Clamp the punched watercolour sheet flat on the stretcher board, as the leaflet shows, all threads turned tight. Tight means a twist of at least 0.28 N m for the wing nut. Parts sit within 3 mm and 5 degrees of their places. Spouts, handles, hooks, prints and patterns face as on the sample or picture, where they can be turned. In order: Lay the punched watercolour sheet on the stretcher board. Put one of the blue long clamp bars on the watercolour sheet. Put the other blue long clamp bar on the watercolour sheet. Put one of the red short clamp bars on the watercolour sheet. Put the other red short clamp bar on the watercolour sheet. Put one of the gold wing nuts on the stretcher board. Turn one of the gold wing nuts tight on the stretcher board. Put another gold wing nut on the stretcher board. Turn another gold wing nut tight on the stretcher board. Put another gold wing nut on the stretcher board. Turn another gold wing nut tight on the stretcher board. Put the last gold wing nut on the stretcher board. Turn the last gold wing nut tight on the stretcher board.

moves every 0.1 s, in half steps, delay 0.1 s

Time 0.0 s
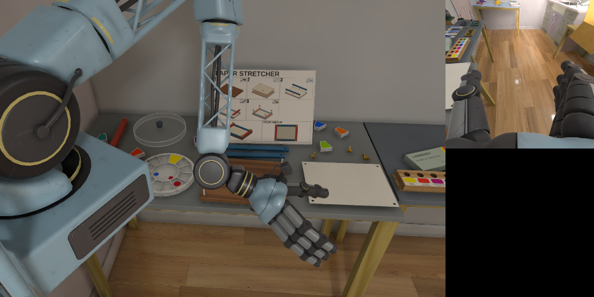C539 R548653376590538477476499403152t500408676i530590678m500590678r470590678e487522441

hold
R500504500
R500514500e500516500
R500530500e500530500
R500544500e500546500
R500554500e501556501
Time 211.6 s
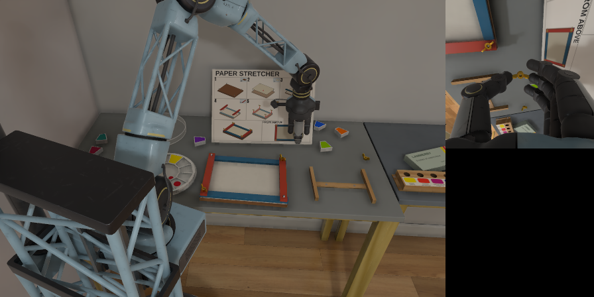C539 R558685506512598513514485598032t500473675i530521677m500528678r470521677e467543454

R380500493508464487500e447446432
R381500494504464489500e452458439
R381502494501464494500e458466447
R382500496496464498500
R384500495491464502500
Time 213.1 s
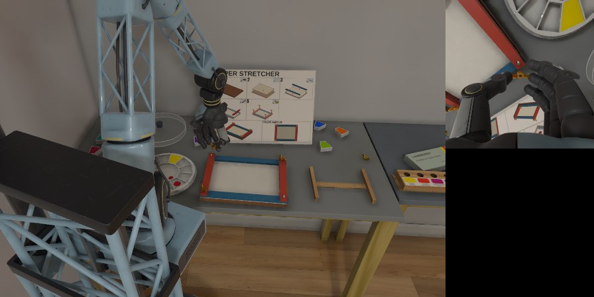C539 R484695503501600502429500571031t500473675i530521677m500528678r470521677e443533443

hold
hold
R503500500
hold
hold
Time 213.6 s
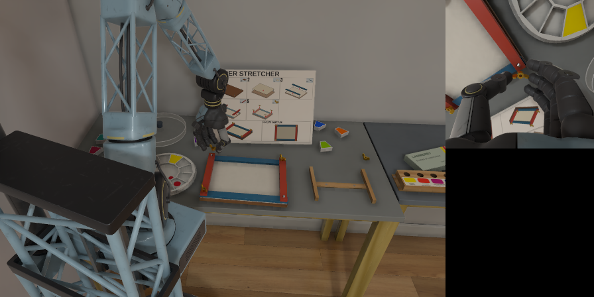C539 R484696503500600500427500568031t500473675i530521677m500528678r470521677e444534445

R503500500
hold
hold
hold
R495500494
R492502486
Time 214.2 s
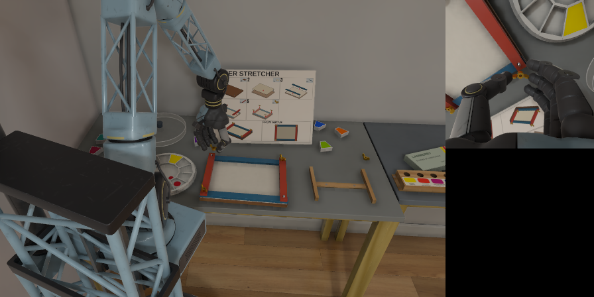C539 R484696503500600500427500568031t500473675i530521677m500528678r470521677e444534445

R490506483
R491510484
R494512489t500505499m500490497
R498510494
R500508500
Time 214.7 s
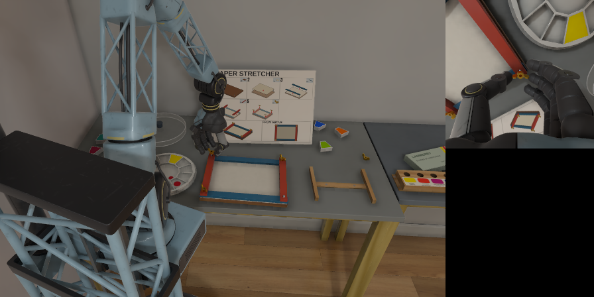C539 R482698500500600500427500568031t500473675i530521677m500528678r470521677e444534444

R501508502
hold
hold
hold
hold
R502500499500544500500
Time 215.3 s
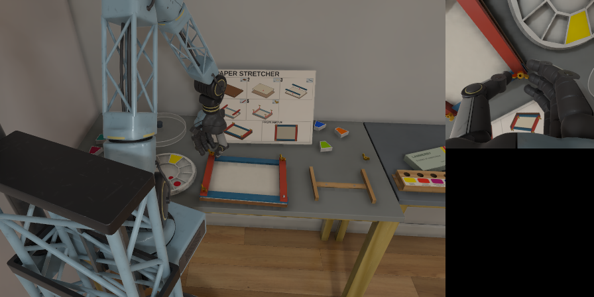C539 R482699500500600500427500568031t500473676i530521677m500528678r470521677e445534445

R502500499500588500500e459508516
R500500497499610498500
R500500497499612498500
R500500497500610500500
R499500498500608500500e449516518
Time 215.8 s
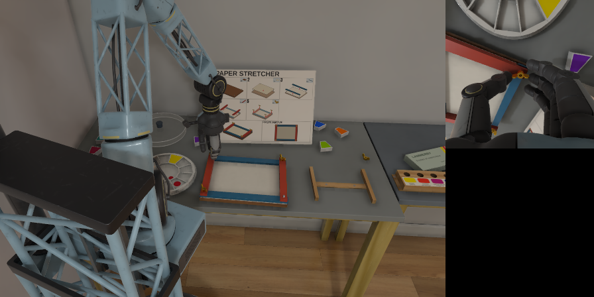C539 R483699499500600500486500599031t500473676i530521677m500528678r470521677e436536448

R498502497500600500500
R496500501500588500500t500508498i500499500m500496500r500499500e466512511
R496500501500580500500e485506504
R498500501500576500500e497500500
R498500501500576500500t500499501i500503501m500503501r500503501e504498499
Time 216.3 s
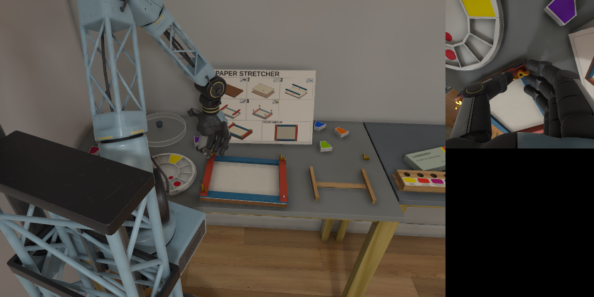C539 R482699498500600500566500576022t500475675i530521677m500521677r470521677e427539451

R498500501500576500500i500503501e503498498
R498500501500576500500t500495502e503498498
R498500501500574500500t500497501
R500498500500574500500t500499500e496502501
R498500501500576500500e500500500
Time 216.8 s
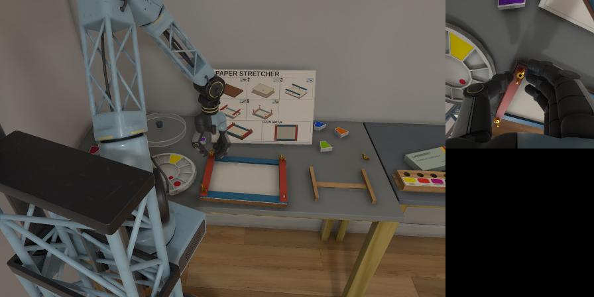C539 R482699499500600500598500518025t500474676i530523678m500523678r470523678e427539451

R498498501500576500500e503498498
R498500501500574500500e502498499
R498500501500564500500
R500500500500538500500e498502501
hold
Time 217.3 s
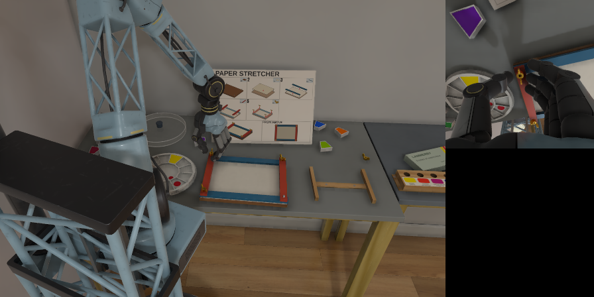C539 R482699499501600500589500455025t500474676i530523678m500523678r470523678e426539451

hold
hold
hold
hold
R499500498
hold
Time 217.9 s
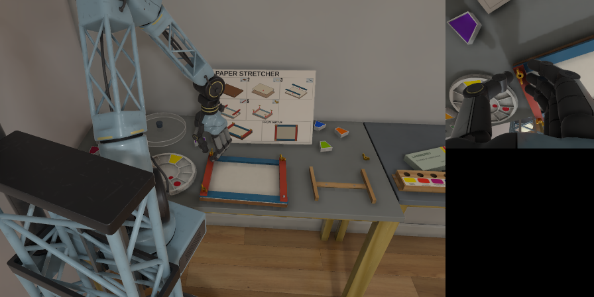C539 R481699499501600500587499450025t500475676i530523678m500523678r470523678e427539451

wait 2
R500498500t500497500i500503500m500503500r500503500
R500496500t500494500i500506500m500507500r500506500
R500494500t500492500i500508500m500508500r500508500
R500492500r500506500e510492490
R500482500e517484480
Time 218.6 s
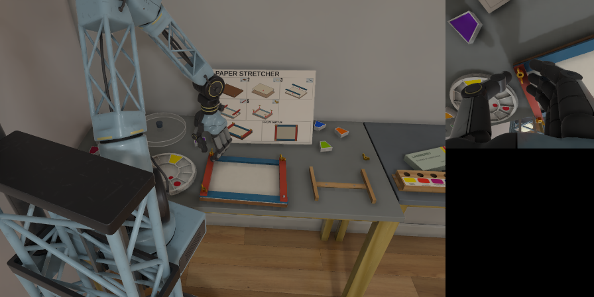C539 R481699499501600500587499450035t500470676i530528678m500528678r470528678e426539450

R502474499e512482473
R503476500
R504486502
R504494502498500501500
hold
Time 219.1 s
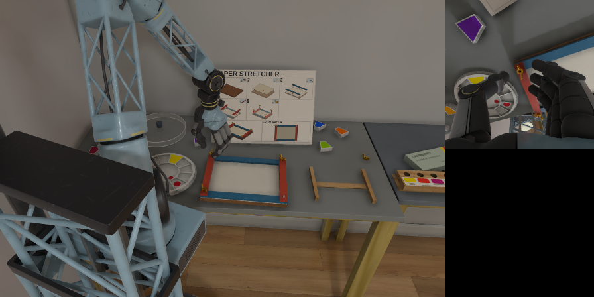C539 R482694499501600500587499450042t500466676i530532678m500531678r470531678e429536446

hold
hold
R499500498500460500500t500504500i500497500m500497500r500497500
R500500497501418502500t500508500i500493500m500493500r500493500
R502500499501398502500t500511500i500490500m500490500r500490500
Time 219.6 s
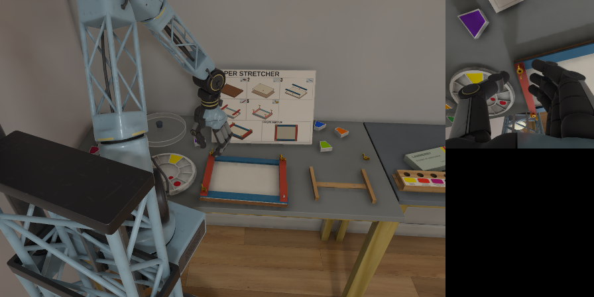C539 R481694499500600499594500467040t500468676i530531678m500530678r470530678e430535446

R502500499502396499500t500512500i500489500m500489500r500488500
R498500501502396499500t500501500i500499500m500499500r500499500
R500498500500398500500t500508497i500496499m500496499r500496499
R503500500500398500500t500502500i500499500m500499500r500499500
R501500502500398500500t500505500i500496500m500496500r500495500
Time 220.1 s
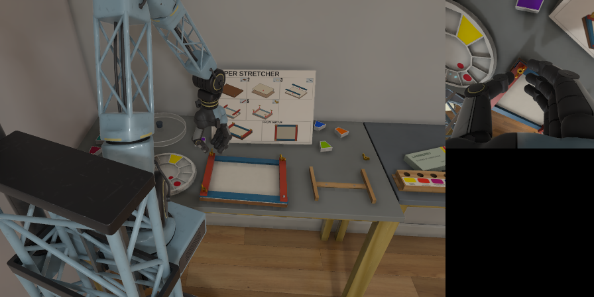C539 R482694499500600500584500555020t500478675i530522678m500522678r470521678e441532441

R500500500501396502500i500496500m500496500
R501498502501396502500i500496500m500496500r500496500
R500500500500398500500t500509497i500495499m500495499r500495499
R500500500500398500500t500501500i500500501m500500501r500499500
R500500500500398500500t500503499i500499500m500499500r500499500e527498492
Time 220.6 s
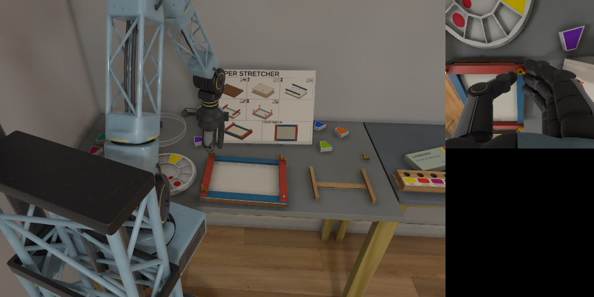C539 R481694499500600500508500600008t500484675i530516677m500516677r470515678e450531438

R501498502500398500500t500497502r500501501
R498500501500396500500t500497501
R500504500500400500500
R502518499500422500500
R500530500500454500500
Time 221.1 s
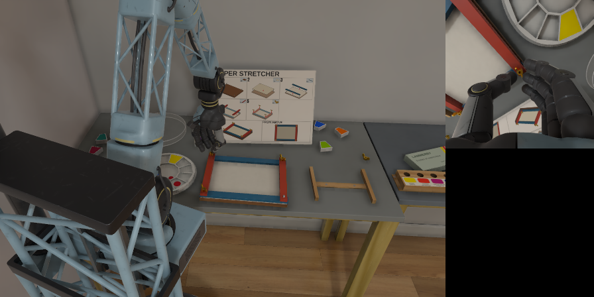C539 R482695500500600500424500564011t500482676i530516678m500516678r470516679e459531436

R498526501500514500500
R500510500500570500500
R499500498500600500500
R502498499500606500500
R502500499500606500500e460504513
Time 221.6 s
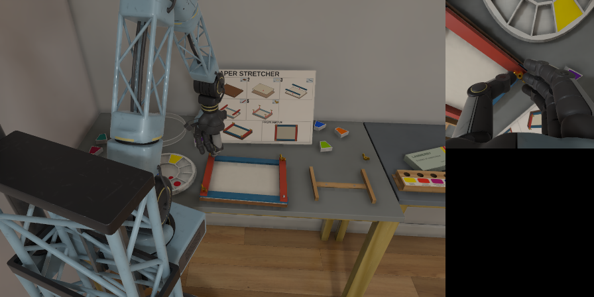C539 R482698500500600500466500594011t500481676i530516678m500516678r470516679e456532440

R502500499500606500500
R500500500500606500500
R502500499500604500500
R500500497500604500500
R500500497500604500500m500499501e455508516
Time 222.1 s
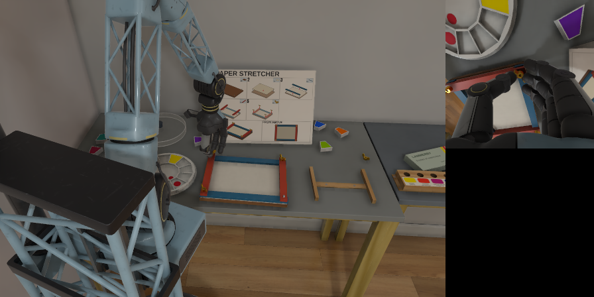C539 R482698499500600500556500583012t500481676i530516678m500517678r470516679e446534443

R499500498500606500500
R499500498500606500500m500499500
R500500497497604500500
R500502497497604500500
R497502500500604500500
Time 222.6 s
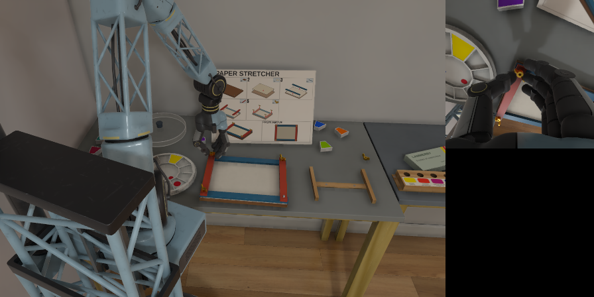C539 R482698499500600499599500514012t500481676i530516678m500516678r470516679e437535446

R497500500500604500500
R500500500500594500500
R500500500500582500500m500498499e476510511
R499496498500562500500e492500499
R499480498500520500500e518484477
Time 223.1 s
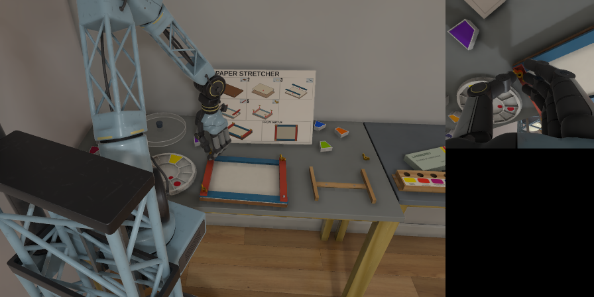C539 R482698499500600500575500433012t500481676i530516678m500516678r470516679e427538450

R500470500499472498500e530474463
R503474500500430500500e539476466
R503492500500406500500
R501500502500396500500m500501501
R500500500500394500500
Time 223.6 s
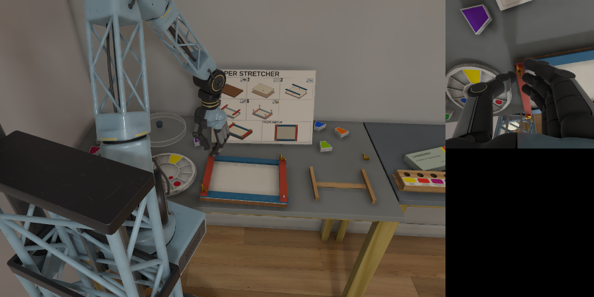C539 R482694499500600500599500485010t500481676i530516678m500515678r470516679e436533443

R500498500500394500500
R502500499500394500500
R500500500501396502500
R500500500501396502500
R501500502500396500500
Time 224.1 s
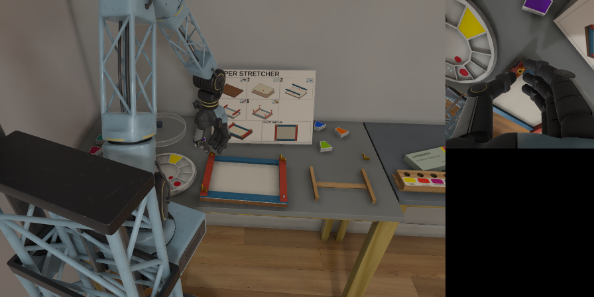C539 R482694499500600500571500571012t500481676i530516678m500516679r470516679e447531439

R501500502500396500500
R500500500500394500500
R500500500500394500500
R500498500500396500500
R500500500500396500500
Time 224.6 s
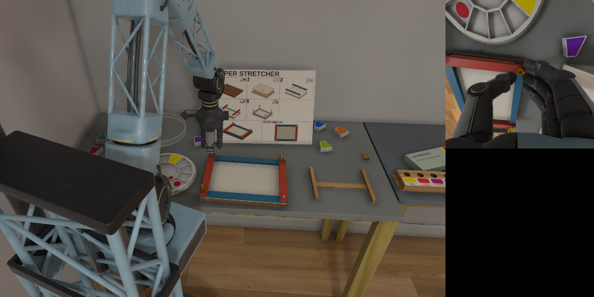C539 R482694499500600500494500600012t500481676i530516678m500516679r470516679e454531437

R500500500500396500500
R500500500500396500500
R498500501500396500500
R500506500498412501500
R500520500498464501500
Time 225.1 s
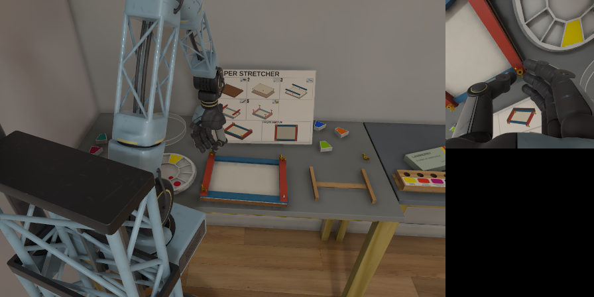C539 R481694500500600500417500556012t500481676i530516678m500516679r470516679e462530434

R500530500500522500500e496512528
R499522498500568500500e476508525
R500508500500594500500e468502517
R502498499500604500500e466500511
R500500500500606500500m500499499
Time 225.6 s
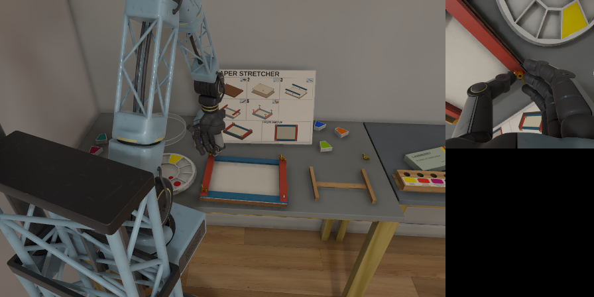C539 R482699499500600499453501588012t500481676i530516678m500517679r470516679e459533439

R500500500500606500500
R502500499502606499500
R502500499500604500500
R500498497500604500500
R502500499500604500500m500498499e456506515
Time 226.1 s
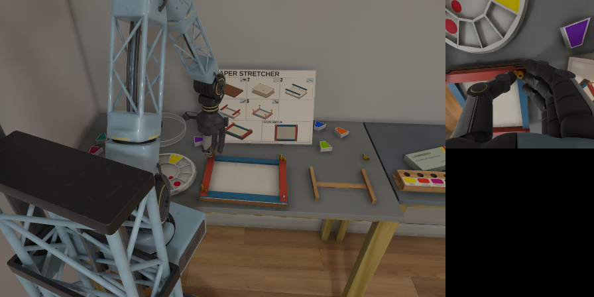C539 R482699499499600500543501590013t500481676i530516678m500517678r470516679e450533442

R499500498499606498500
R500500500499606498500
R500500497500604500500
R500500497500604500500m500498499
R499500498500604500500
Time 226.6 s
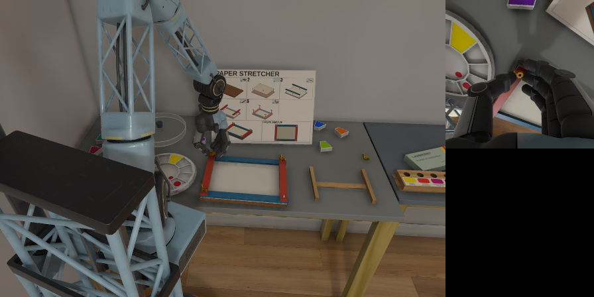C539 R482699499500600500596500529012t500481676i530516678m500517678r470516679e441534445

R497500500500606500500m500498500
R499500498498606501500
R499500498498604501500m500497500e446518521
R500500500499592498500
R497500500499556498500
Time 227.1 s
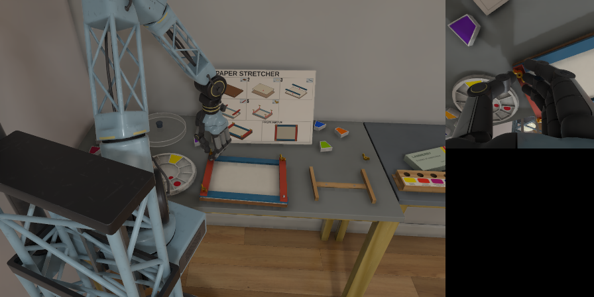C539 R482699499499600500580500440011t500481676i530516678m500515678r470516679e431538449

R500500500
hold
Rm500499499
R500494500500494500500
R500480500500480500500
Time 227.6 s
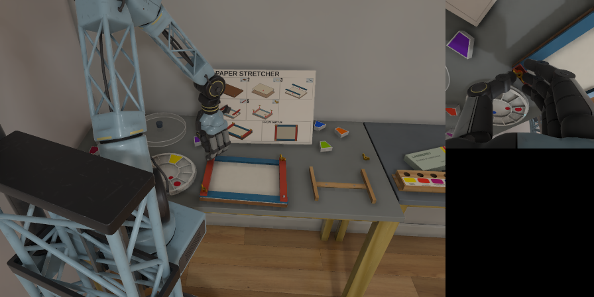C539 R482699499500600500570500428011t500481676i530516678m500515678r470516679e426539451

R500470500500458500500e526474465
R500478500500430500500m500501500
R502492499500406500500
R500500500500396500500
R502498499501394502500
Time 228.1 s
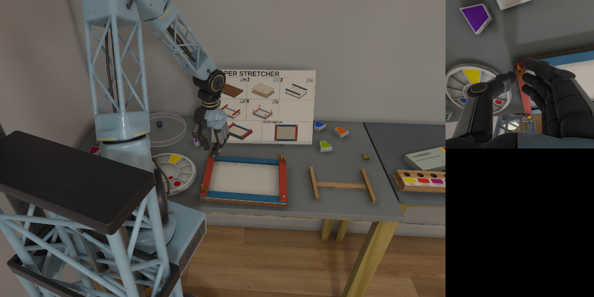C539 R482694499500600499599500485011t500481676i530516678m500515678r470516679e435534444

R503498500501396502500
R503500500500396500500
R498500501500396500500
R498500501500394500500
R502500499501396502500
